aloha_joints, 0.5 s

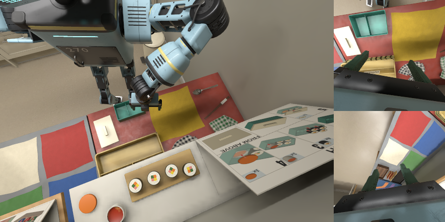R joints 149 64 -97 109 -77 110 -104, 408 -367 471, 22 -14 -97, 53 85 -1, 60. L joints -22 134 29 130 109 -56 59, 361 268 230, 0 -2 -100, 1 100 -2, 110. Torso joints 483. Base. Camera 633 330 964, -33 5 -94, 2 100 4
[-0.387, 2.341, 0.510, 2.263, 1.896, -0.976, 1.025, 1.00, 2.593, 1.114, -1.699, 1.911, -1.336, 1.920, -1.811, 0.55, 0.483, 0.000, 0.000, 0.000]

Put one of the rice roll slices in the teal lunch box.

[-0.390, 2.339, 0.508, 2.258, 1.895, -0.976, 1.020, 1.00, 2.591, 1.108, -1.700, 1.907, -1.337, 1.918, -1.810, 0.55, 0.484, 0.006, 0.003, 0.038]
